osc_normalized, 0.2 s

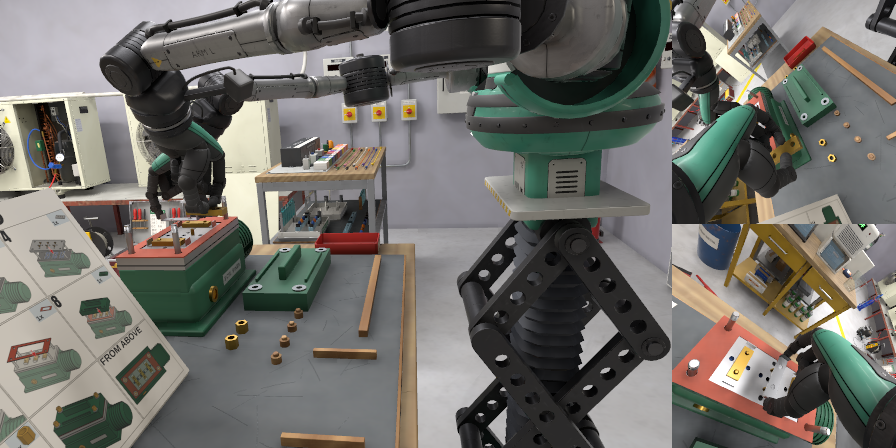R 619 85 186, -3 -3 -100, 100 -3 -3, 45, tips 16 6 125, 15 87 125, 6 45 62, -10 43 56, -22 42 51. L 491 255 224, 7 0 -100, 0 100 0, 6, tips 18 -32 107, 18 -60 109, 7 -45 62, -10 -43 56, -22 -42 51. Base. Camera 213 852 374, 16 -95 -27, -99 -15 -6

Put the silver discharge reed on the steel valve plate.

[0.002, 0.000, -0.039, -0.007, 0.000, -0.003, 0.38, 0.000, 0.000, 0.000, 0.000, 0.000, 0.000, 0.000, 0.000, 0.000, 0.000, 0.000, 0.000, 0.000, 0.000, 0.000, 0.000, 0.000, 0.000, 0.000, 0.000, 0.000, 1.00, 0.000, 0.000, 0.000, 0.000, 0.000, 0.000, 0.000, 0.000, 0.000, 0.000, 0.000, 0.000, 0.000, 0.000, 0.000, 0.000, 0.000, 0.000]
